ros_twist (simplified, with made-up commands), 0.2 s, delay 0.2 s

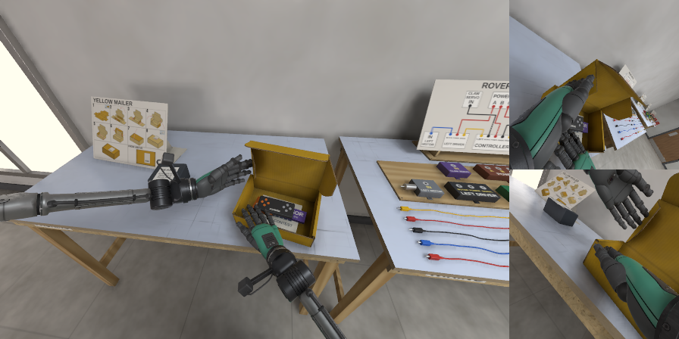R 429 65 790, 35 28 -89, 80 40 44, 30, tips 56 104 74, 27 144 97, 4 153 102, -18 146 97, -40 123 84. L 484 88 987, -13 -99 -8, -99 13 11, 30, tips 55 -104 75, 26 -142 99, 3 -156 99, -17 -145 97, -40 -123 85. Base. Head 8 35. Camera 122 13 1345, 76 11 -64, 14 -99 -1

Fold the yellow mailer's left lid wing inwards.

right_twist: {linear: {x: 0.000, y: 0.000, z: 0.000}, angular: {x: 0.00, y: 0.00, z: 0.00}}
right_gripper: {position: 0.026}
right_thumb: {thumb_x: 0.000, thumb_y: 0.000, thumb_z: 0.000}
right_index: {index_x: 0.000, index_y: 0.000, index_z: 0.000}
right_middle: {middle_x: 0.000, middle_y: 0.000, middle_z: 0.000}
right_ring: {ring_x: 0.000, ring_y: 0.000, ring_z: 0.000}
right_little: {little_x: 0.005, little_y: -0.008, little_z: 0.010}
left_twist: {linear: {x: -0.045, y: 0.158, z: 0.001}, angular: {x: -0.02, y: 0.00, z: -0.29}}
left_gripper: {position: 0.030}
left_thumb: {thumb_x: 0.000, thumb_y: 0.000, thumb_z: 0.000}
left_index: {index_x: 0.000, index_y: 0.000, index_z: 0.000}
left_middle: {middle_x: 0.000, middle_y: 0.000, middle_z: 0.000}
left_ring: {ring_x: 0.000, ring_y: 0.000, ring_z: 0.000}
left_little: {little_x: 0.000, little_y: 0.000, little_z: 0.000}
cmd_vel: {linear: {x: 0.000, y: 0.000}, angular: {z: 0.00}}
head: {pan: 0.00, tilt: 0.00}
